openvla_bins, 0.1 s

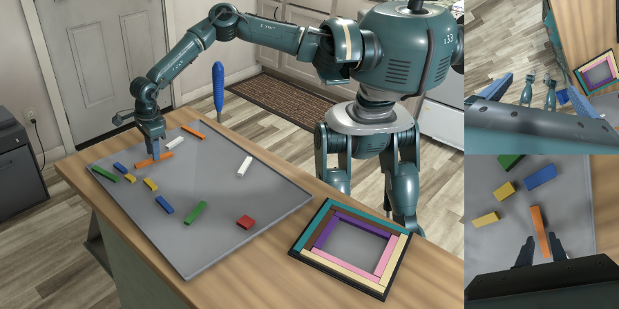R -234 -4 1201, 0 81 59, -55 -49 67, 30. L 642 -58 789, 0 81 59, -99 9 -12, 110. Base. Camera 1602, 0 -81 -59

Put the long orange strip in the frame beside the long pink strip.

128 131 130 128 128 128 70 128 128 128 128 128 128 255 128 128 128
